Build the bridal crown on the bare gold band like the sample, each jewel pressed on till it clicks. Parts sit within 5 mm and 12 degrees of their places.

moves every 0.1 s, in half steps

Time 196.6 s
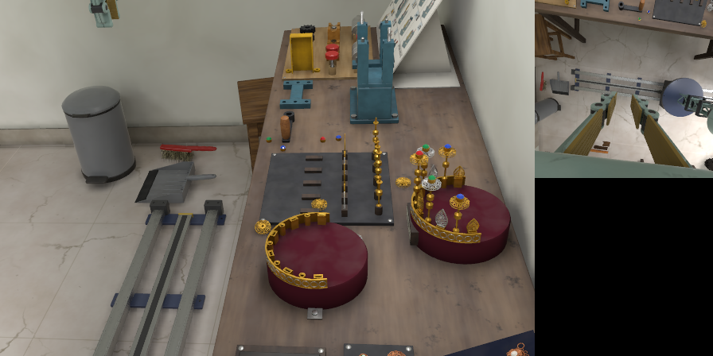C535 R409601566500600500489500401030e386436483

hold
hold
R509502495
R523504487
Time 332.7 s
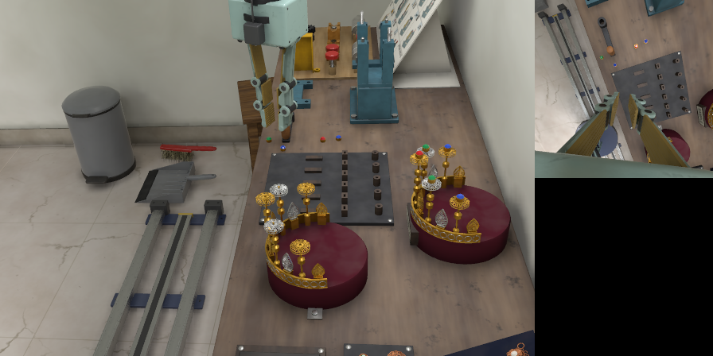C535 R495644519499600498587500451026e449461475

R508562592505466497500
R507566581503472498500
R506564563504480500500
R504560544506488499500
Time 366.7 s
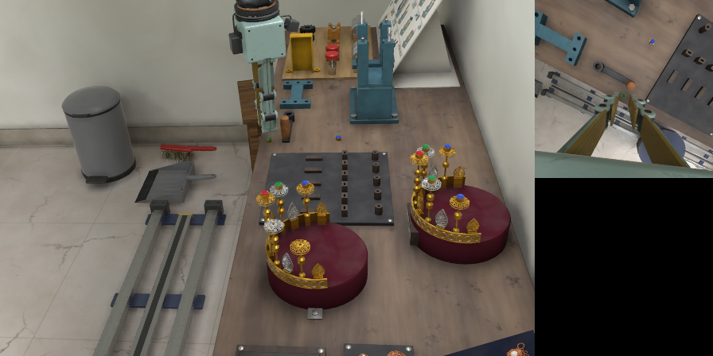C535 R489663550500600500524500403025e446482496

R500502500
R500516500
R500530500
R500538500
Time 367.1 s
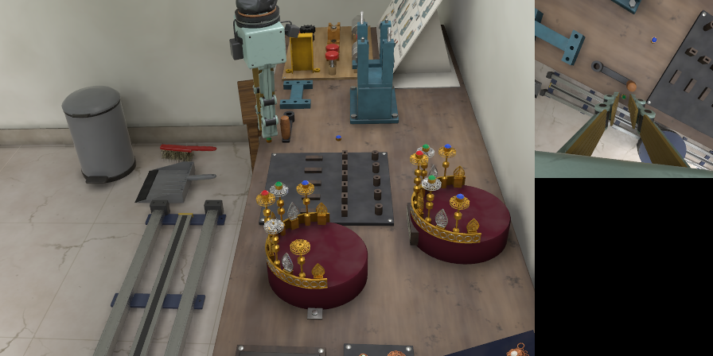C535 R489667550500600500524500403025e447484497

R500536500
R500528500
R500518500
R500508500
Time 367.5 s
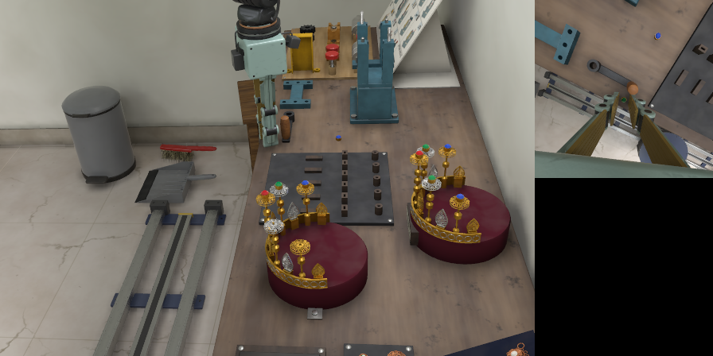C535 R489672550500600500524500403025e449489499

hold
R500502500500500500490
R500502500500500500490
R500502500500500500490
R500502500500500500479
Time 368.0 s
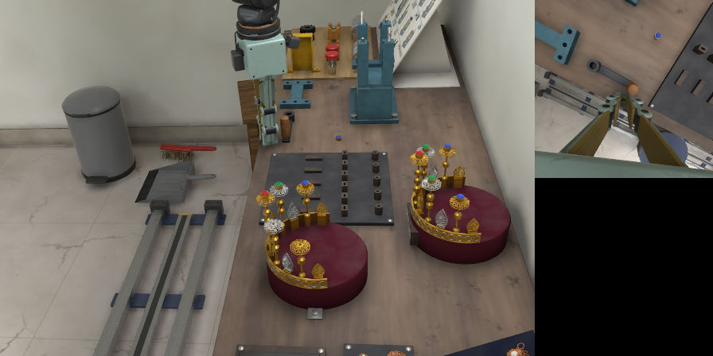C535 R489672550500600500524500403015e449489499

hold
hold
hold
hold
R500492500
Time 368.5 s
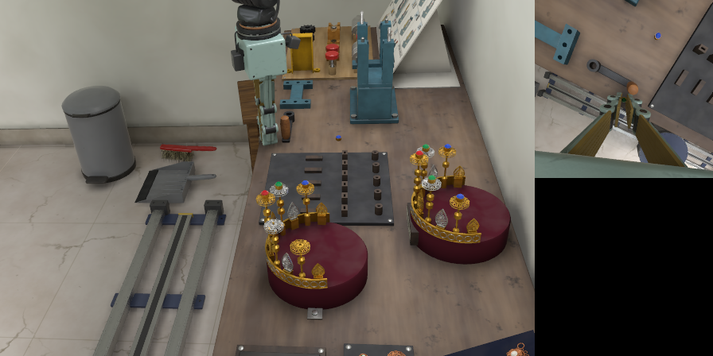C535 R489672550500600500524500403011e449489499

R500476500
R501448493
R500420479
R501404461
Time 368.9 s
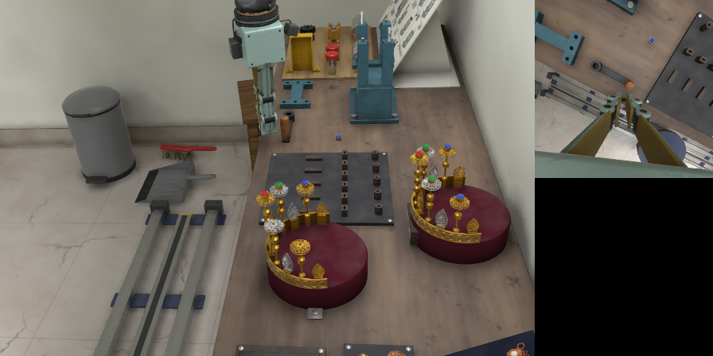C535 R489662548501600501524501403011e446480495

R502406442
R503418427
R504426413
R504434406
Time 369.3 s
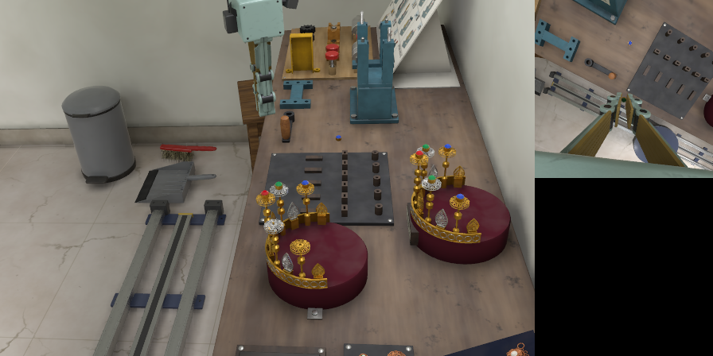C535 R489644533501600502524502403011e443462481

R504442401
R504450397
R505456394
R504460392
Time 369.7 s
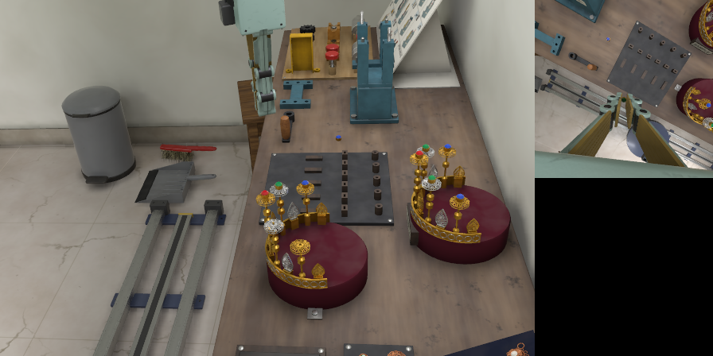C535 R490633512501600502524502403011e443449466

R503464391
R503470388
R505476387
R505480387
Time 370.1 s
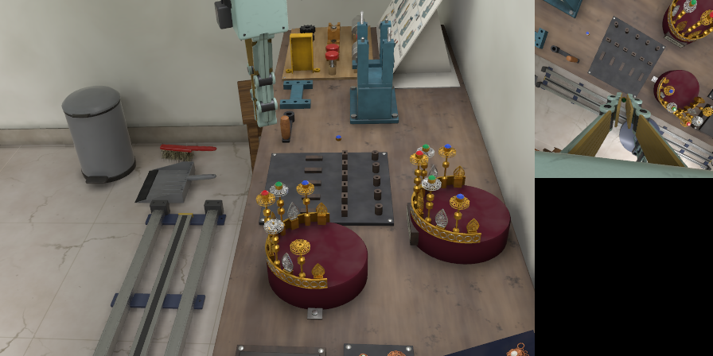C535 R491626488500600502524502403011e442439450

R505482387
R504486385
R503492383
R504498385
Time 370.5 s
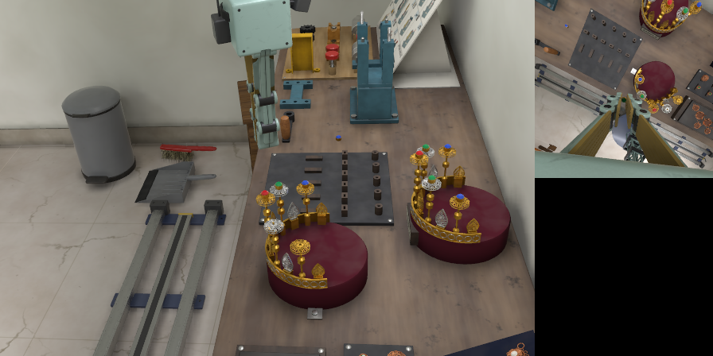C535 R492622464500600502524502403011e443433435

R504504385
R503512388
R505524394
R503536411
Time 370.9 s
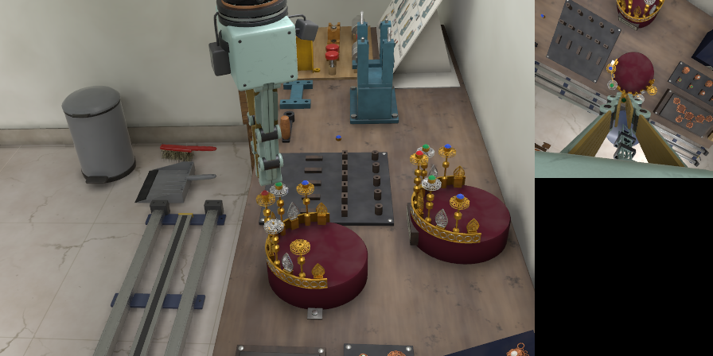C535 R492625440500600502524502403011e448432421

R503542436
R502540462
R500532484
R500520496
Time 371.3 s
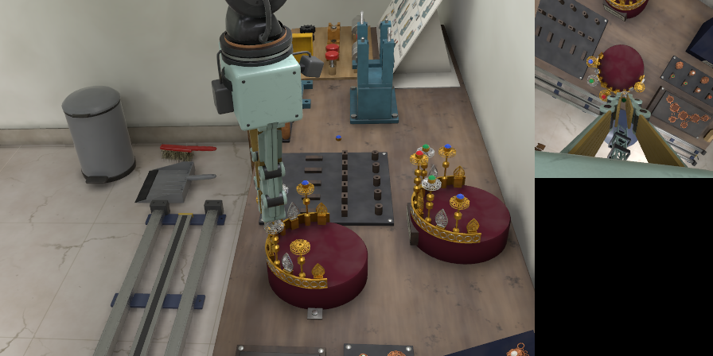C535 R493633431500600501524501403011e455437418

hold
hold
hold
R502508499
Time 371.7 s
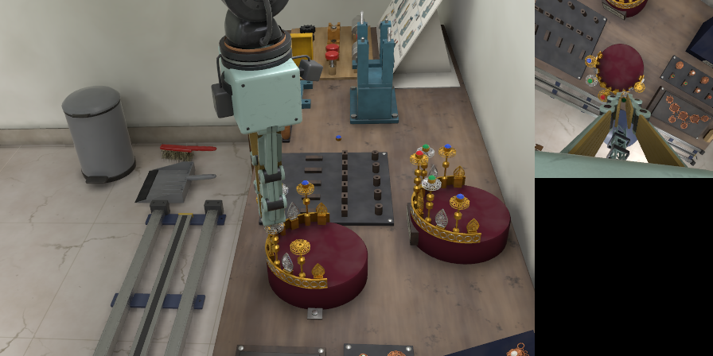C535 R493634431500600500524500403011e456437419

R502512499
R501514502
R500510500
R500506500
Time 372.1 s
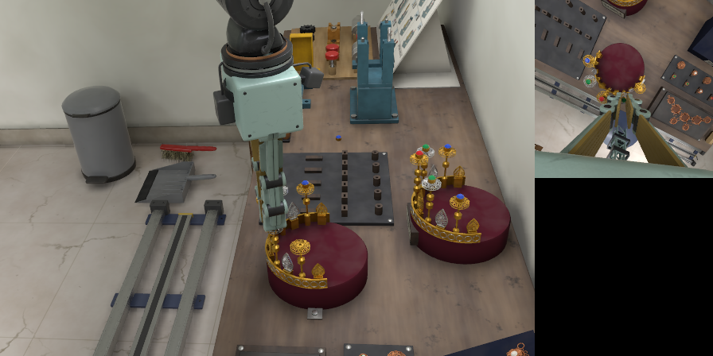C535 R493636431500600500524500403011e458439419

R500502500
hold
hold
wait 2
R500502500500502500510
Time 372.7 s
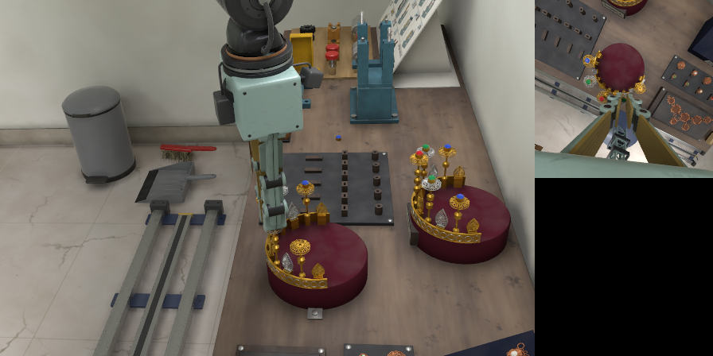C535 R493636431500600500524500403011e458439419

R500502500500502500509
R500502500500500500500
hold
R500496500
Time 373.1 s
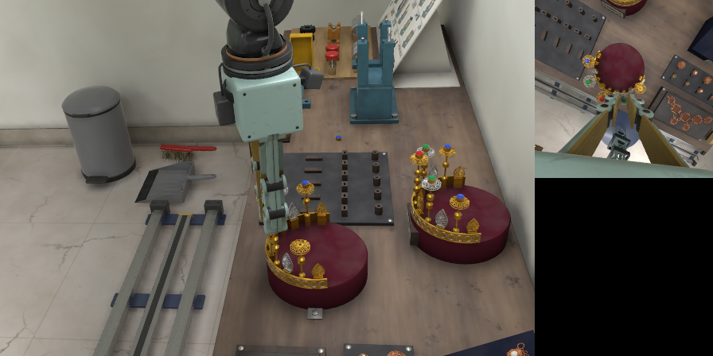C535 R493636431500600500524500403020e458439419

R500488500
R500482500
R500482500
R500490500
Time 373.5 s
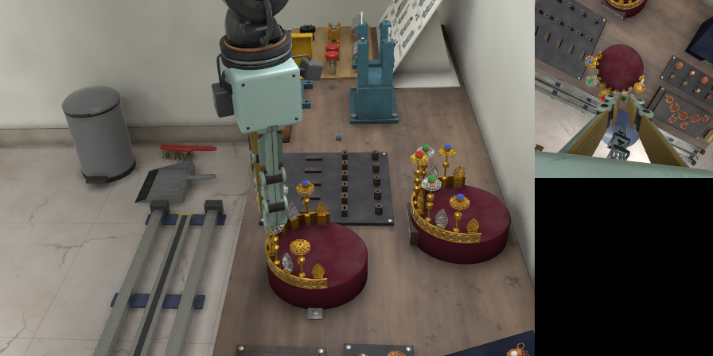C535 R493633431500600500524500403020e456437418

hold
R500500500
R500500500500500500480
hold
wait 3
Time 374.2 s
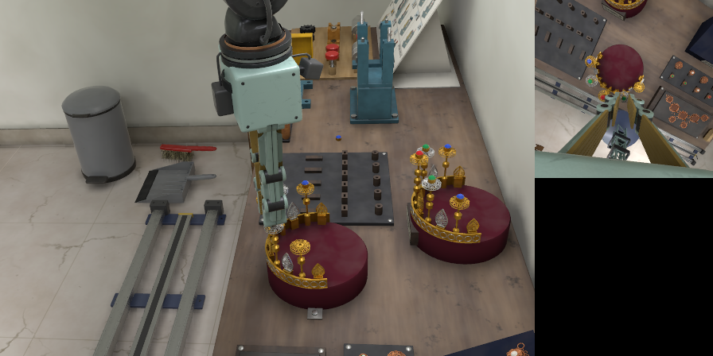C535 R493633431500600500524500403017e455437418

hold
hold
hold
R500504500
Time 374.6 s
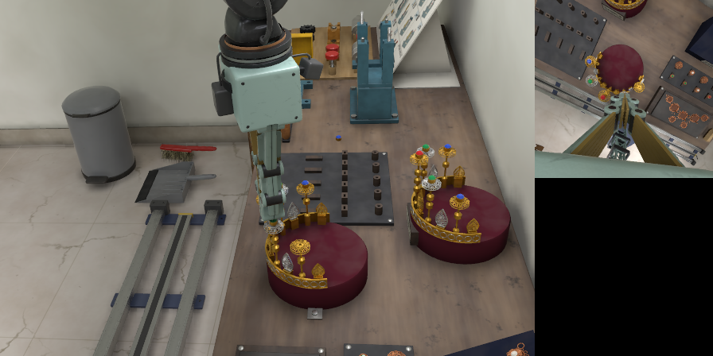C535 R493633431500600500524500403000e455437418

R500512500
R500520500
R500522500
R500528500
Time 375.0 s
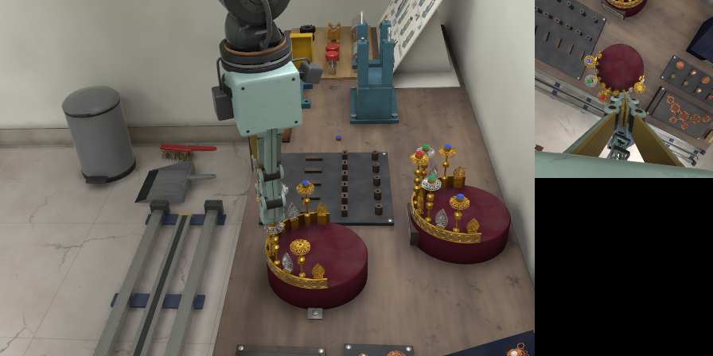C535 R493634431500600500524500403000e457438419

R500534500
R500538500
hold
hold
R500522500
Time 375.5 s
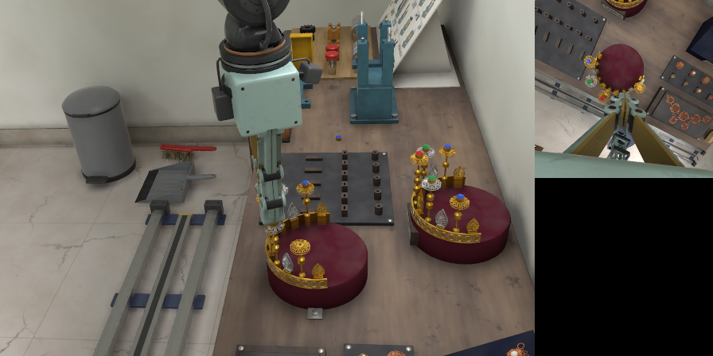C535 R493634431500600500524500403000e457438419

R501506502500500500519
R501482506
R505456518
R514450549500502500500
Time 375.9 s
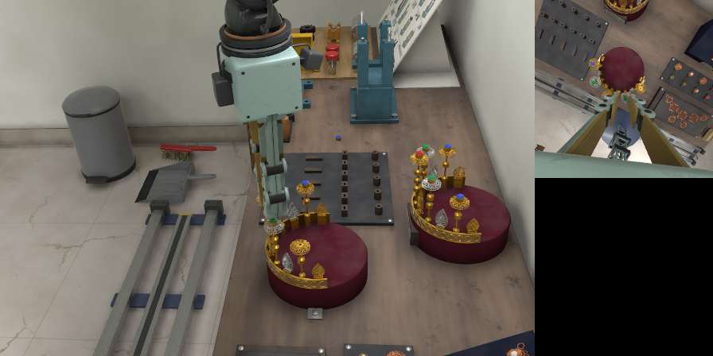C535 R494628434501600500523500403025e453435419

R527458584500506500500
R533480603499508503500
R535494611501510502500
R533508612502510499500
